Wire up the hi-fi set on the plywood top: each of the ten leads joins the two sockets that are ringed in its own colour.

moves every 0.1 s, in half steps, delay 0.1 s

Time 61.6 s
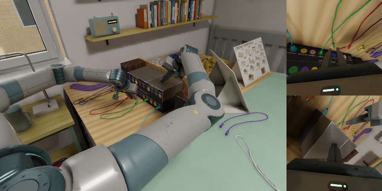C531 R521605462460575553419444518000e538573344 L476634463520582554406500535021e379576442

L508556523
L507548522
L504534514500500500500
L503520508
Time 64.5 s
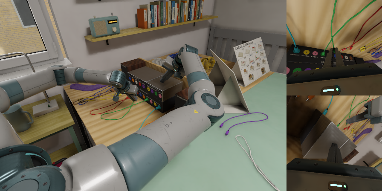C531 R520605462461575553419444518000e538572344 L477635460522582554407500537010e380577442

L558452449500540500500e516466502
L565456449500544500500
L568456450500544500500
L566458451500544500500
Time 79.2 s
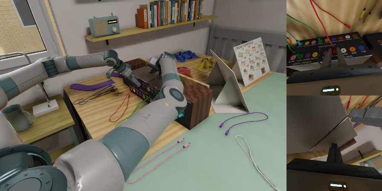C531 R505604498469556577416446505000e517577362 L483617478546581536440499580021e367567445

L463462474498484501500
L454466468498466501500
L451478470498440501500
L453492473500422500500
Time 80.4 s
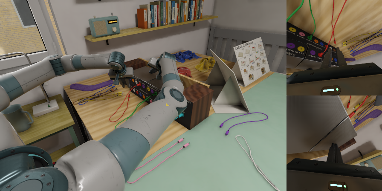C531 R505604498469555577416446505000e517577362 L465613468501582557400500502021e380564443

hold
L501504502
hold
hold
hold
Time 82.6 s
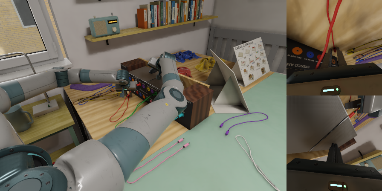C531 R505604498469556577416446505000e517577362 L464645489500582557400500501021e380580441

hold
hold
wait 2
L501486490
L502466477
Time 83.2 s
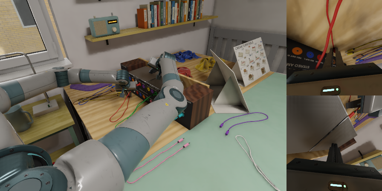C531 R505604498469556577416446505000e517577362 L464645489500582557400500501010e380580441

L501438458
L500416442e500456507
L498400429e500448507
L500392425499502503500e502444506
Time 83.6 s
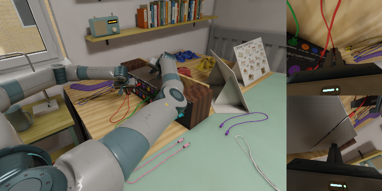C531 R505604498469556577416446505000e517577362 L464637483501582558400501501010e379576442

L499390431498514501500e493442507
L501394444498528501500e471442510
L494410466498552501500e434452513
Re483502511 L486430483498572501500e398462513
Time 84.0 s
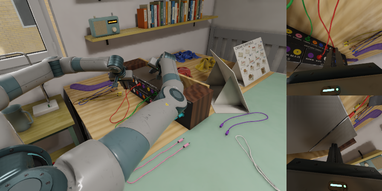C531 R505604498469555577416446505000e516577362 L464616470506582557401500511010e377566444

L472456497500586500500e362480510
L459478503500592500500e348492503
L457502507500592500500e350506495
L465520512499584498500
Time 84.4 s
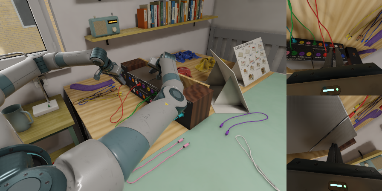C531 R505604498469556577416446505000e517577362 L461609469529582550414499550010e357561446

L492554524499558498500
L523586538500532500500
L547610545
L559614549
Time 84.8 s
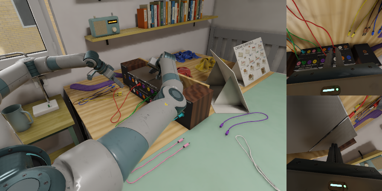C531 R505604498469556577416446505001e517577362 L458618474546582534440500580010e342566444

L560602547
L557588542e567544499
L547562534e557530498
L537536526e545514499
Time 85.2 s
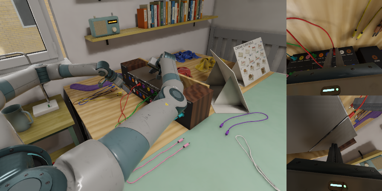C531 R505604498469556577416446505001e517577362 L468635481546582534441500580010e352575444

L524514518
L514506510
L506502506
hold
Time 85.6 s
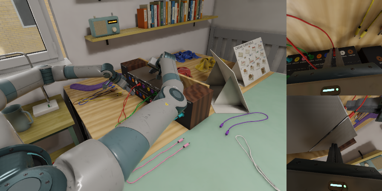C531 R505604498469556577416446505000e517577362 L472638484546582534440500580010e358577444

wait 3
L507500500500502500500
L513500501
L514500503500504500500
L513500506
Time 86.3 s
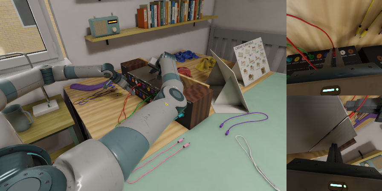C531 R505604498469556577416446505001e517577362 L473638484546582534441500581010e359577444

L513500508
L513500508
L512500507
L508500504499500498500
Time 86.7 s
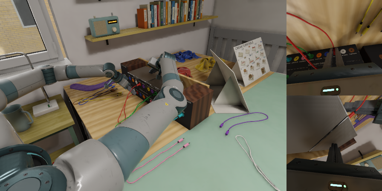C531 R505604498469556577416446505001e517577362 L475638485546582534442499581010e361577444

hold
hold
hold
L509500506
L514500510
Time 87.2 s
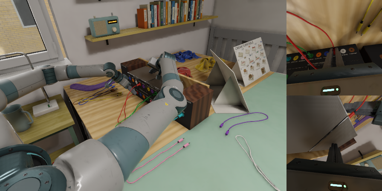C531 R505604498469556577416446505001e517577362 L475638486546582533442500581010e362577444

L520500516
L523500516
hold
L515500512
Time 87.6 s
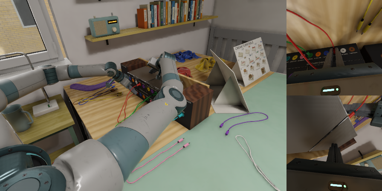C531 R505604498469556577416446505001e516577362 L477638487546583532442500581011e364577444

L505500504
L495500496
L494500494
hold
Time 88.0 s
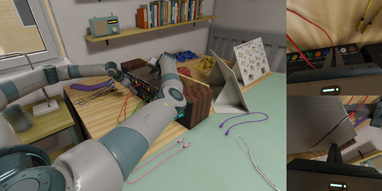C531 R505604498469556577416446505001e516577362 L477638487546583533442500581010e364577444

hold
hold
hold
L500500500500500500500
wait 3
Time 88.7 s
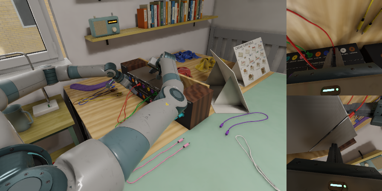C531 R505604498469556577416446505000e517577362 L477638487547582534442500581010e363578444

L500500500
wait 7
L500500500500500500510
hold
hold
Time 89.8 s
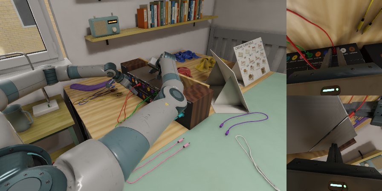C531 R505604498469556577416446505000e517577362 L477638487547582534441500581020e363578444

hold
R497538495 L500500500
R498524497 L491488494
R500504493 L478472486
R506476479 L449462488498504501500
R514444459 L420462498498510501500
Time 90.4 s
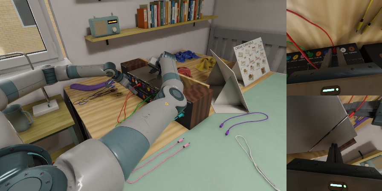C531 R505604498469557576416446506002e516576362 L476637486547582534441500581020e361577444

R525418430 L394476513500516500500
R532410404 L382494526500520500500
R537436386497500495500e596490417 L387510532500520500500e407500487
R540460377494500492500e596492409 L402516534500520500500e426498487
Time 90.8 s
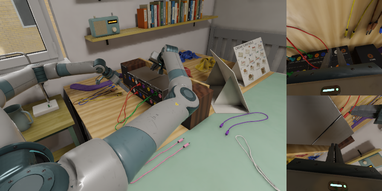C531 R508594489470559575416447508004e527574355 L460633488549582530448500585020e345574444

R541484371492500488500 L428514526500514500500
R541492367491500487500 L452508518500510500500
R537498365492502484500 L474502508
R537500365492502484500 L487500502
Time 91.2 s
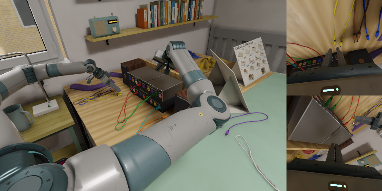C531 R515589469474563573413452510004e543573338 L446635493552582525456500590020e333574442

R537502365490502485500
R537502365491500487500
R537500365491500487500e550484399 L499500498
R539500363490500485500
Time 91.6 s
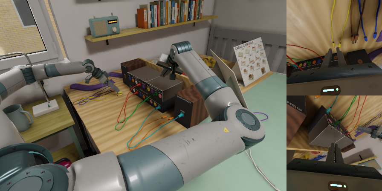C531 R521589446482568571409461514004e554572321 L444635494552582525457500590020e332574441

R540500365490502485500
R537500365490502485500
R538500366490502485500
R538500366490500485500
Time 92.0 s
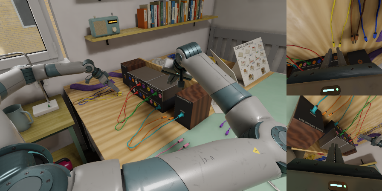C531 R528589424489573568406470516004e561569302 L444635494552582525457500590020e332574441

R538500366490502485500
R537498365490502485500
R537498365492502484500
R537498365492502484500
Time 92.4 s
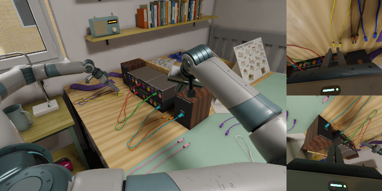C531 R534589402496577564404479519004e565567284 L444636494552582525457500590020e332574441

R538500366490502485500
R538500366490502485500
R538498366491502487500
R536500370491502487517
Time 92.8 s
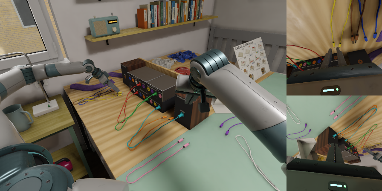C531 R540589379504579561403489521004e565564263 L444635494552582525457500590020e332574441

R536520396491502487500
R533542430492500488500
R525556473494500492500
R517552503
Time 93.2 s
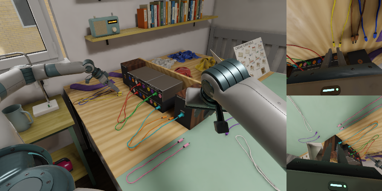C531 R547592361511581557403498522021e562562244 L444635494552582525457500590020e332574441

R507534514
hold
hold
hold
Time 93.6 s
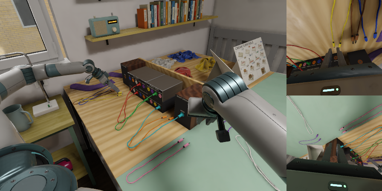C531 R549599362513582556402500522021e562564244 L444636494552582525457500590020e332574441

hold
hold
L499498498
L495496496
hold
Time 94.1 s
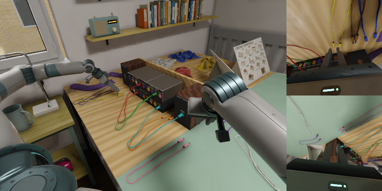C531 R549599362513582556403500522021e562564244 L444636494552582525457500590020e332574441

hold
hold
hold
L501516502
L504532502500502500500
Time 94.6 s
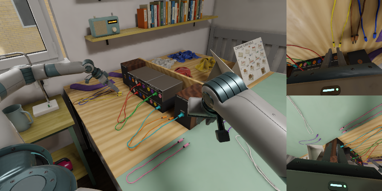C531 R549599362513582556403500522021e562564244 L444635493552582525457500590020e331574441

L507548503
L507548503
L506538501
L503524501
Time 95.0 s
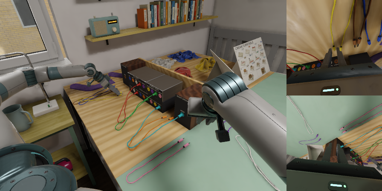C531 R549599362513582556403500522021e562564244 L445643494552582524458500591020e333577441

hold
hold
hold
L499498498500500500480
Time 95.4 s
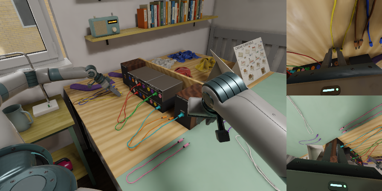C531 R549599362513582556403500522021e562564244 L445645494552582524457500591020e334579441

hold
hold
hold
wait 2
L489484495
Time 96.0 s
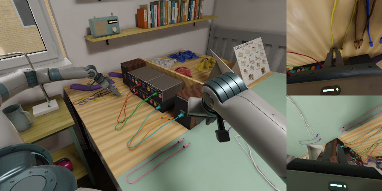C531 R549599362513582556403500522021e562564244 L446645494552582524457500591010e334579441

L478466488
L459436482
L446414473
L436396468e430448485
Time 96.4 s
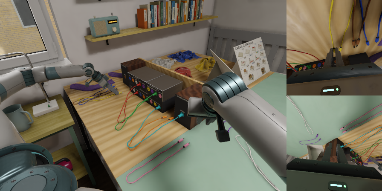C531 R549599362513582556402500522021e562564244 L442639493552582525457500590010e330577441

Re501494502 L436392461
L456396448500498500500
L488410431500496500500
L534440417498492501500
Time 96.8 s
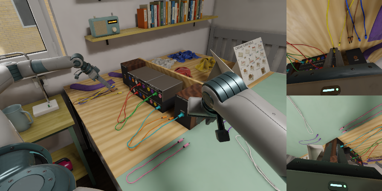C531 R549599362513582556402500522021e562563244 L433623487552582525457500590010e319568438

L570466410498492501500
L592484407498490501500
L596490407500490500500
L595490405500490500500
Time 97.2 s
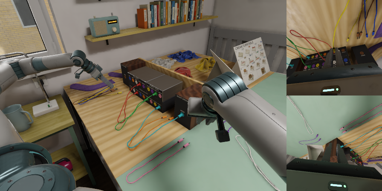C531 R549599362513582556403500522021e562563244 L443615471550582528452500588010e324565440

L595490405500490500500e606500525
L597490404500490500500e617496523
L597492404500490500500e623496519
L598490406500490500500e629500513
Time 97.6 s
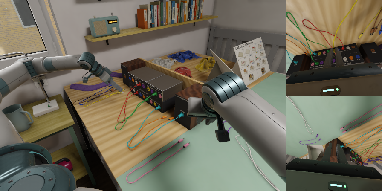C531 R549599362513582556403500522021e562563244 L458614457548582530447500585010e340565444

L596492407500490500500e631502506
L595498415499490498500e631500499
L589512428499492498500
L578530458501494497500
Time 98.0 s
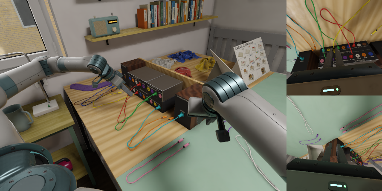C531 R549599362513582556403500522021e562563244 L476614440546582533441500581010e363565445

L565548485
L551564512
L543570522
L539570527500500500500
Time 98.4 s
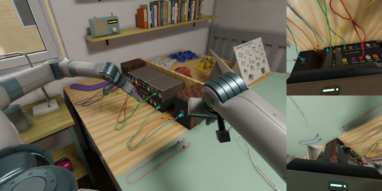C531 R549599362513582556403500522021e562563244 L488622437546582534440500580010e376570444

L542568523
L543562522e537530487
L544556519e539528486
L538538520
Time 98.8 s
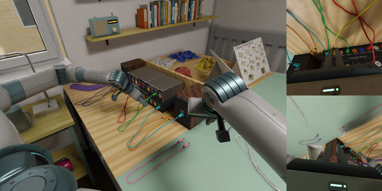C531 R549599362513582556403500522021e562563244 L495633441545582534440500580010e382577442

L528522517
L517508515
L510502508
hold
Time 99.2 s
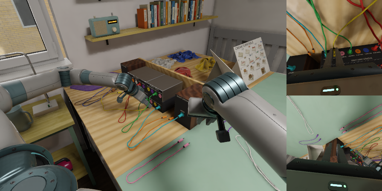C531 R549599362513582556403500522021e562563244 L501638445546582534440500580010e386579440

L501498502
hold
hold
hold
hold
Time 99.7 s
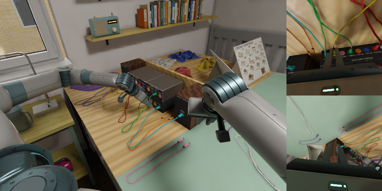C531 R549599362513582556403500522021e562563244 L501638445546582534440500580010e387579440

hold
L504496499
L510496501
L514496503
L511498505
L510498508
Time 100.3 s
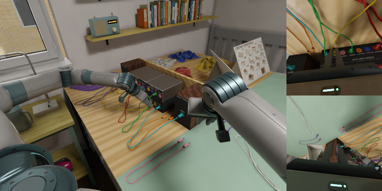C531 R549599362513582556403500522021e562563244 L503638445546582534440500580010e388579439

L510498508
L507496507
hold
hold
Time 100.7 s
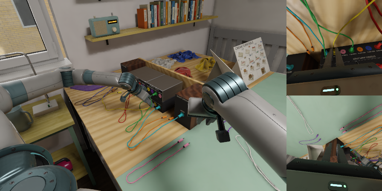C531 R549599362513582556403500522021e562563244 L504638446545582534440500580010e390579439

hold
hold
L506496506
L511496509
L517496515
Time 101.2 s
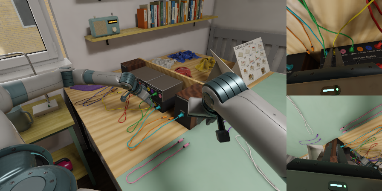C531 R549599362513582556403500522021e562563244 L505638446545582534440500580010e390579439

L518498517
L516498513
L512498511
L503498505
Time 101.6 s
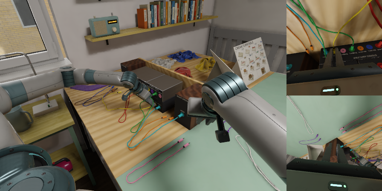C531 R549599361513582556402500522021e562563244 L506638447544583533440500580010e392579438

L494498499
L493498497
hold
hold
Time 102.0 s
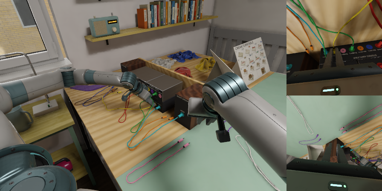C531 R549599362513582556403500522021e562563244 L506638447545582534440500580010e391579439

hold
hold
hold
L496496498500500500511
hold
